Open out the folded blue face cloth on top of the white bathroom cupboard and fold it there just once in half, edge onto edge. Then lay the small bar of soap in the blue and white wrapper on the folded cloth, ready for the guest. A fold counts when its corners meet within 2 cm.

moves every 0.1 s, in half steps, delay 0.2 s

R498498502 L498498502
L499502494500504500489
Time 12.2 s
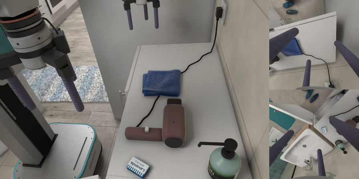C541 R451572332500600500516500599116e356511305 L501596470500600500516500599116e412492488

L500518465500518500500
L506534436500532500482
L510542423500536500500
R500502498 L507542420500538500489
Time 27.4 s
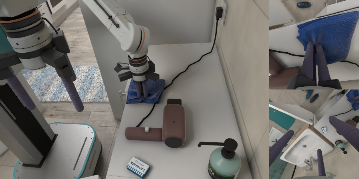C541 R451572332500600500516500599116e356511305 L492637396500600500516500599013e430530459

L499484508
L500468510498500500496
L500460510498500500490
L500464510500500500505
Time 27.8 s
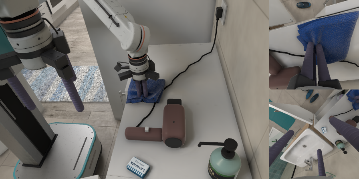C541 R451573332500600500516500599116e356511305 L492636397500600501516499599012e430529460

L499478506
L499492504
hold
L500498502500500500496
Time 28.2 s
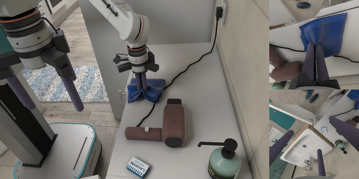C541 R451572332500600500516500599116e356511305 L492629399500600500516500599011e429524462

hold
hold
hold
hold
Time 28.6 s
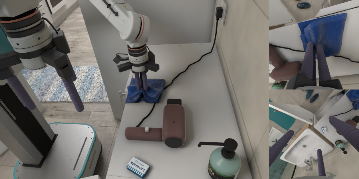C541 R451572332500600500516500599116e356511305 L493629399500600500516500599013e429524462

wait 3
L497518496
L497536492e509528494
L495538493
L497528494500500500507
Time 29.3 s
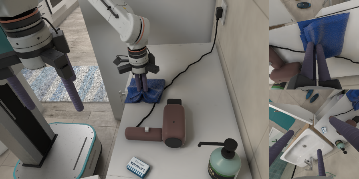C541 R451572332500600500516500599116e356511305 L492632398500600500516500599013e430526461

L497514496
L498504498498500498515
L498500498
L498500498500500500509
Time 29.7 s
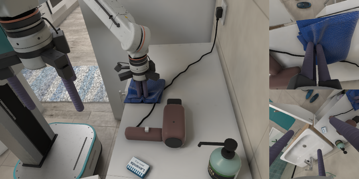C541 R451572332500600500516500599116e356511305 L492637397500600500516500599018e431530460

hold
L498500498
L498496498
L498492498500500500490
